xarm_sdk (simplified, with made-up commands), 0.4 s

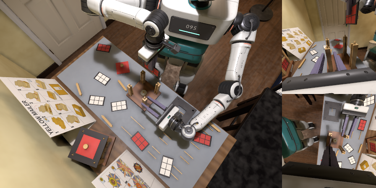R 368 -122 286, 0 0 -100, 91 -41 0, 3. L 495 -105 138, -39 -88 -26, -91 41 0, 38. Base. Camera 717 -52 894, -32 -12 -94, -31 95 -1
right.set_servo_cartesian([367.7, -122.5, 286.0, -180.0, -0.2, 66.1])
right.set_gripper_position(18)
left.set_servo_cartesian([495.2, -104.6, 138.1, 179.9, -75.1, -113.9])
left.set_gripper_position(251)
base.move(0.0, 0.0, 0.0)

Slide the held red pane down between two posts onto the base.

right.set_servo_cartesian([367.7, -122.6, 274.6, -180.0, -0.2, 66.1])
right.set_gripper_position(0)
left.set_servo_cartesian([500.3, -76.3, 146.7, 180.0, -75.1, -113.9])
base.move(-0.2, 0.0, 0.0)
